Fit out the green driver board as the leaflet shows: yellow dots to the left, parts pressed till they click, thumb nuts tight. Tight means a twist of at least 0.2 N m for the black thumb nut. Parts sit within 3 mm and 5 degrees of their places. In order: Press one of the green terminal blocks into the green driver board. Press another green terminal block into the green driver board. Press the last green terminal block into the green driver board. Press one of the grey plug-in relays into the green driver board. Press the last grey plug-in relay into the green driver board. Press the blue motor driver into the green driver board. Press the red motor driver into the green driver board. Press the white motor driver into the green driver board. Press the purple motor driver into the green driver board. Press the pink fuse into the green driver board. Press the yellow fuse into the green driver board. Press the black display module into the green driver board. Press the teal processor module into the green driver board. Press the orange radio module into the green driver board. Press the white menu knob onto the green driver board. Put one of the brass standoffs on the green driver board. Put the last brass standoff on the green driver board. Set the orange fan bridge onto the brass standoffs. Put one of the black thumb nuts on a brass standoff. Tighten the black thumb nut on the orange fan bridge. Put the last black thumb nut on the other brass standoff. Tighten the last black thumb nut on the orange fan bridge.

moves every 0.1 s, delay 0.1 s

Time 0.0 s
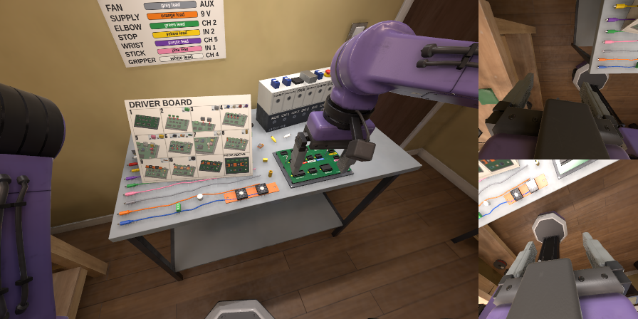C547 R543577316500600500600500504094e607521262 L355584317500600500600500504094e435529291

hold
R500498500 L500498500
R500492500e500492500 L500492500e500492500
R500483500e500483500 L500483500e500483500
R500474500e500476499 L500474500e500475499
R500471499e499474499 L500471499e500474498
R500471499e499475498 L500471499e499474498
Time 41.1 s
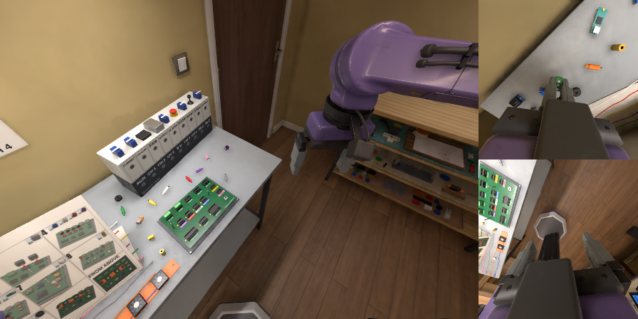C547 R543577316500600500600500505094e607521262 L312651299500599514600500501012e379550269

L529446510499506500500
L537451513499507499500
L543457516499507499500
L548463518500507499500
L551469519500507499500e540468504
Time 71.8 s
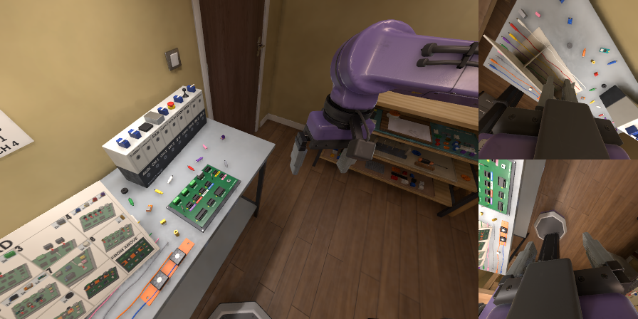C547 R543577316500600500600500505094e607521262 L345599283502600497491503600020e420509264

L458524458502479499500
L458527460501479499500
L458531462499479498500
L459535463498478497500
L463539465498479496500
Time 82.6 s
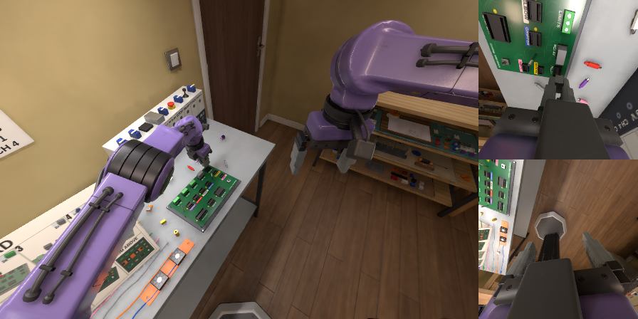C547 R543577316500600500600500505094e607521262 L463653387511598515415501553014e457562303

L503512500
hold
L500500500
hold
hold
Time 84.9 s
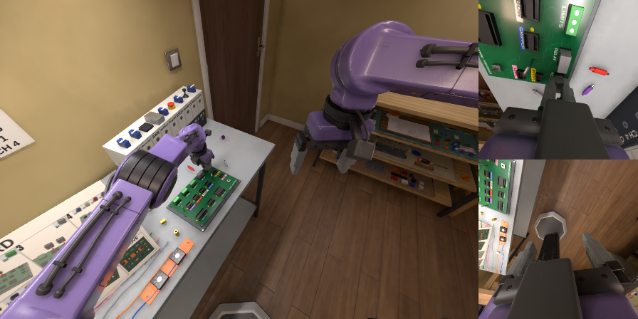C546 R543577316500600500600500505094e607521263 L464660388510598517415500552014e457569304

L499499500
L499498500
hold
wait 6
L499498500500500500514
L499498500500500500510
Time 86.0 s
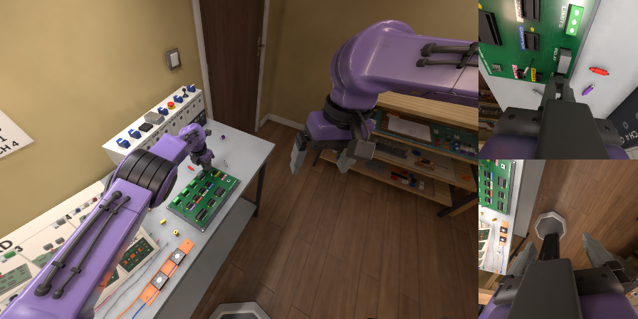C547 R543577316500600500600500505094e607521262 L464660387510598516415500552014e457568303

hold
hold
L500496500
L499489500499501500500
L493479499498504498500
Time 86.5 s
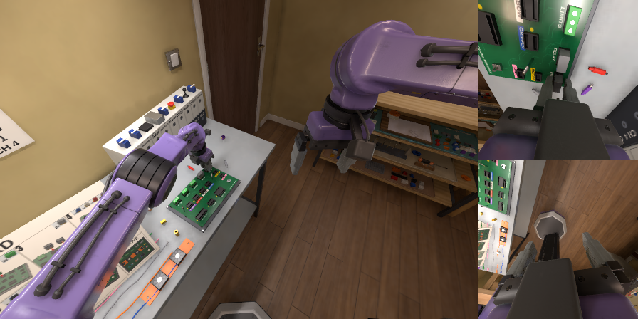C547 R543577316500600500600500505094e607521262 L464659388510598516415500552024e457568304

L484470497495507496500
L471468492493510495509
L458471486492512495500
L450476479492512497500
L448478473494510500500
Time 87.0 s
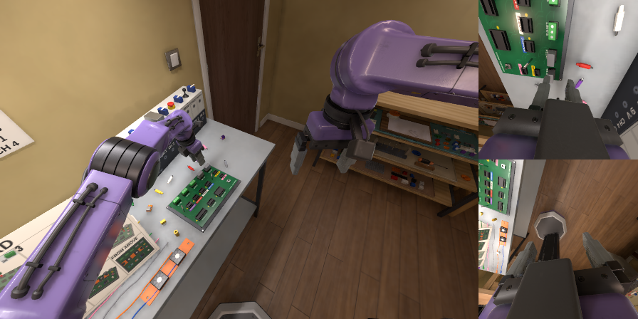C547 R543577316500600500600500505094e607521262 L454647385516598507422508561033e449560304

L450480467497508504500
L452480462500506507500e502455484
L453481460501506508500e505458482
L452483460501506507500
L450486461501507506500
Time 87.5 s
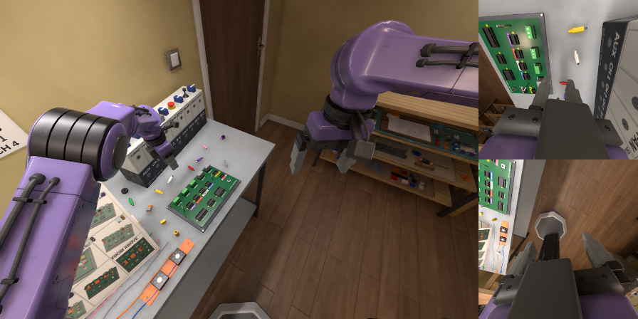C547 R543577316500600500600500505094e607521262 L432638371511599502430506571033e445542299

L448489462500508504500
L447490464499509503500
L446491465499509502500
L446492466499509502500
L446493467500509502500
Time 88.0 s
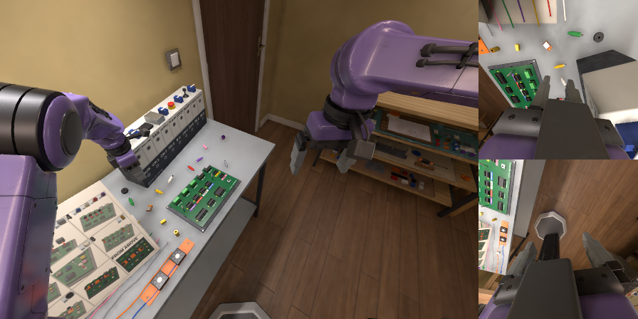C547 R543577316500600500600500505094e607521262 L408632354506600502439502579033e438529292

L446495467500509502500
L447497467500509502500
L448499465499509501500
L449501464499509501500
L450503462500508501500e472498489
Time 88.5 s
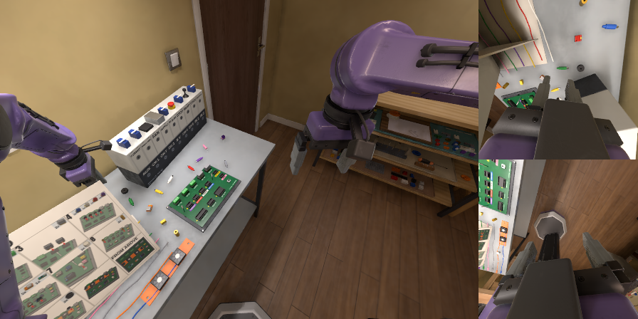C547 R543577316500600500600500505094e607521262 L383630338504600502451500587033e425524286

L451505461500508502500
L452507460500508502500
L452509460499509502500
L453510459500508502500
L454511459500508503500
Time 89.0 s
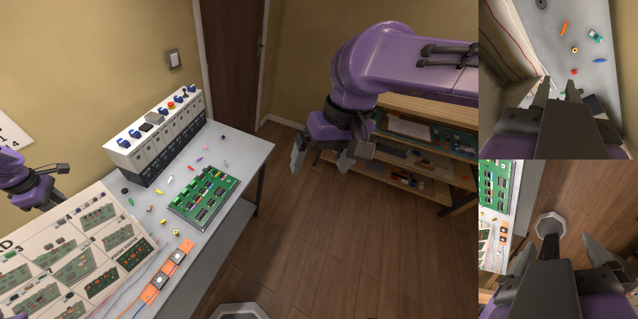C547 R543577316500600500600500505094e607521262 L360633320502600501464500593033e410524280

L456513457500508504500
L458515456501508505500
L458517457501508505500
L457519460501508504500
L454521466500507502500
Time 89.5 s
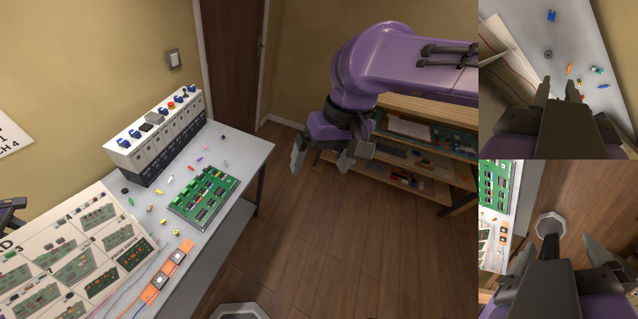C547 R543577316500600500600500505094e607521262 L339639300497600503477497597033e396527272

L452524471499506499500
L454529478498505498500
L461534485498504497500
L472534491498503498500
L483529495499502499500
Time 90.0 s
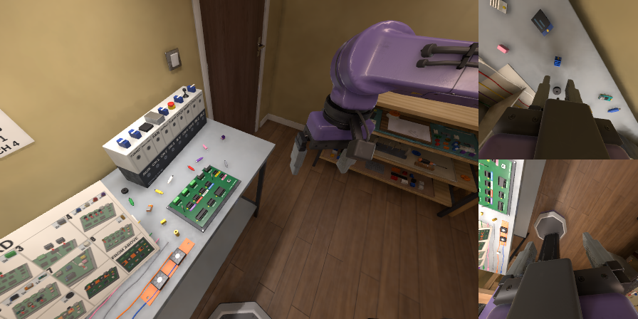C547 R543577316500600500600500505094e607521262 L319651288499600501487499599033e380542265

L493519498
L498509500
L500502501500500500500
hold
hold
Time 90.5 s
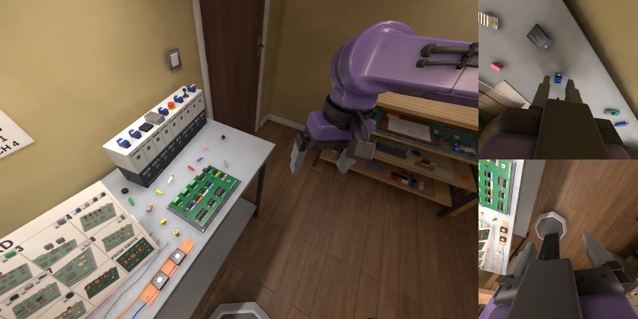C547 R543577316500600500600500505094e607521262 L314660286500600500489500599033e375552264

hold
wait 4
L501500500
hold
L501500500
hold
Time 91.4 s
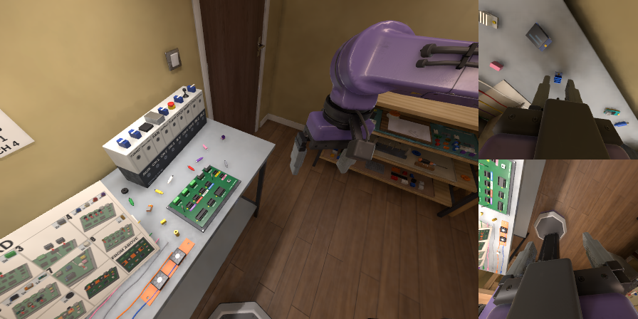C547 R543577316500600500600500505094e607521262 L314660286500600500489500599033e376552264

hold
L502504500
L503509500
L503515500
L502516500
L501513500
L500508500
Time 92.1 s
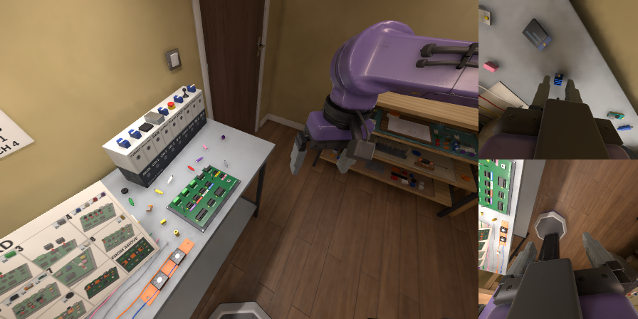C547 R543577316500600500600500505094e607521262 L315664286501600500489500599033e375555265

hold
L501501500
hold
L500500500500500501467
hold
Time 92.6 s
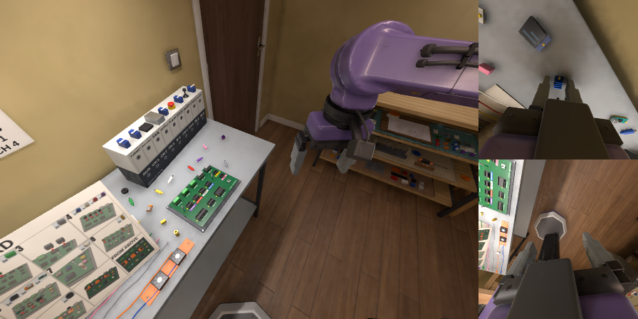C547 R543577316500600500600500505094e607521262 L316667286500600500489500599033e375556265

hold
hold
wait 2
L500491500
L501481500500501500500
L503467502501507500500
